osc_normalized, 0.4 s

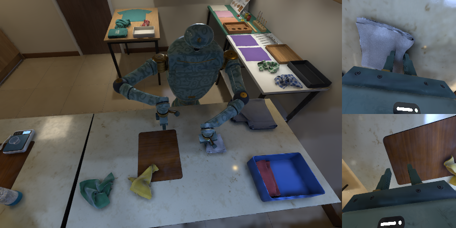R 458 -241 150, 0 0 -100, 100 1 0, 44. L 558 51 24, 1 20 -98, 1 -98 -20, 24. Base. Camera 1016 -236 981, -61 5 -79, 8 100 -1

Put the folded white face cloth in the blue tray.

[0.000, 0.000, 0.000, 0.000, 0.000, 0.000, 0.20, 0.000, 0.023, 0.006, 0.004, 0.005, 0.000, 0.81, 0.000, 0.000, 0.000]
